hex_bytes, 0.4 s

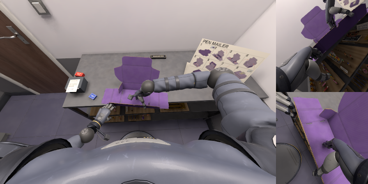R 20 621 267, 16 93 -34, -48 38 79, 96, tips 16 -9 123, 21 104 125, 4 107 125, -13 107 122, -28 103 103. L -191 660 204, 15 90 41, -32 44 -84, 71, tips 15 -4 124, 21 -89 125, 4 -89 125, -12 -90 121, -27 -91 108. Base. Head -3 60. Camera 1461, 0 87 50, 100 0 0

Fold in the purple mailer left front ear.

80080080080080080001280080080080080080080080080080080080080080080071166785B75C941AD88AD80E7017ED80089180080285180080182D80080182580F800800800800800
